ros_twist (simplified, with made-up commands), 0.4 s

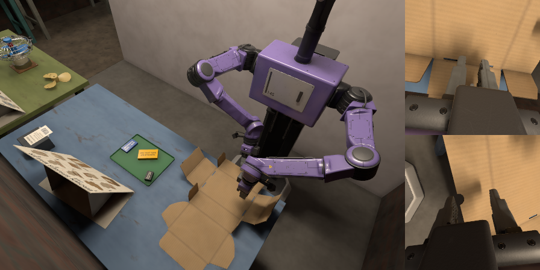R 359 -2 51, 42 23 -88, 90 1 43, 51. L 500 73 81, 0 0 -100, -100 -1 0, 21. Base. Camera 983 193 1017, -51 -38 -77, -62 79 2

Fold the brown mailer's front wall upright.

right_twist: {linear: {x: 0.009, y: 0.021, z: -0.073}, angular: {x: 0.00, y: 0.00, z: 0.00}}
right_gripper: {position: 0.051}
left_twist: {linear: {x: 0.003, y: 0.023, z: -0.127}, angular: {x: 0.00, y: 0.00, z: 0.00}}
left_gripper: {position: 0.021}
cmd_vel: {linear: {x: 0.000, y: 0.000}, angular: {z: 0.000}}
